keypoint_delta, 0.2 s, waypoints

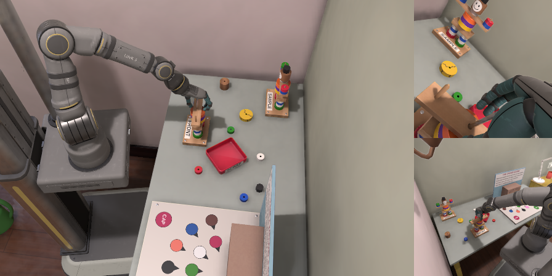R -40 1044 849, 0 100 3, 99 0 -13, 38, tips 13 14 105, 18 65 105, 3 65 105. Base. Camera 1961, -1 83 56, 100 1 0

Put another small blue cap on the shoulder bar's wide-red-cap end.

R513469476497500503505500496t500499499i499500500m500500500 B500500500
